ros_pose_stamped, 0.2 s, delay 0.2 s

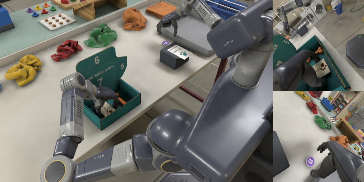R 639 -444 875, 0 0 -100, 87 49 0, 70, tips 15 4 124, 24 89 126, 7 89 125, -10 40 66, -21 39 60. L 459 142 819, 0 0 -100, 2 100 0, 65, tips 15 -6 125, 24 -85 125, 7 -86 126, -10 -41 58, -22 -40 52. Base. Camera -96 502 1555, 52 -50 -69, -69 -72 0
right_pose: {position: {x: 0.6392, y: -0.4437, z: 0.8749}, orientation: {x: -0.506, y: -0.863, z: 0.001, w: 0.001}}
right_gripper: {position: 0.0697}
right_thumb: {thumb_x: 0.0148, thumb_y: 0.0043, thumb_z: 0.1244}
right_index: {index_x: 0.0240, index_y: 0.0891, index_z: 0.1257}
right_middle: {middle_x: 0.0068, middle_y: 0.0888, middle_z: 0.1253}
right_ring: {ring_x: -0.0098, ring_y: 0.0404, ring_z: 0.0660}
right_little: {little_x: -0.0214, little_y: 0.0393, little_z: 0.0596}
left_pose: {position: {x: 0.4592, y: 0.1417, z: 0.8191}, orientation: {x: -0.008, y: -1.000, z: 0.001, w: 0.001}}
left_gripper: {position: 0.0648}
left_thumb: {thumb_x: 0.0150, thumb_y: -0.0056, thumb_z: 0.1246}
left_index: {index_x: 0.0240, index_y: -0.0851, index_z: 0.1254}
left_middle: {middle_x: 0.0069, middle_y: -0.0857, middle_z: 0.1256}
left_ring: {ring_x: -0.0098, ring_y: -0.0406, ring_z: 0.0580}
left_little: {little_x: -0.0216, little_y: -0.0401, little_z: 0.0524}
base: {forward: 0.0000, left: 0.0000, turn_left: 0.000}

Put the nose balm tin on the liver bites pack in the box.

right_gripper: {position: 0.0703}
right_thumb: {thumb_x: 0.0149, thumb_y: 0.0038, thumb_z: 0.1243}
right_index: {index_x: 0.0239, index_y: 0.0893, index_z: 0.1257}
right_middle: {middle_x: 0.0068, middle_y: 0.0891, middle_z: 0.1253}
right_little: {little_x: -0.0210, little_y: 0.0390, little_z: 0.0591}
left_pose: {position: {x: 0.4592, y: 0.1423, z: 0.8301}, orientation: {x: -0.008, y: -1.000, z: 0.001, w: 0.001}}
left_gripper: {position: 0.0638}
left_thumb: {thumb_x: 0.0152, thumb_y: -0.0076, thumb_z: 0.1246}
left_index: {index_x: 0.0240, index_y: -0.0859, index_z: 0.1254}
left_middle: {middle_x: 0.0068, middle_y: -0.0866, middle_z: 0.1256}
left_ring: {ring_x: -0.0098, ring_y: -0.0401, ring_z: 0.0654}
left_little: {little_x: -0.0215, little_y: -0.0389, little_z: 0.0591}
base: {forward: -0.0001, left: 0.0001, turn_left: 0.000}
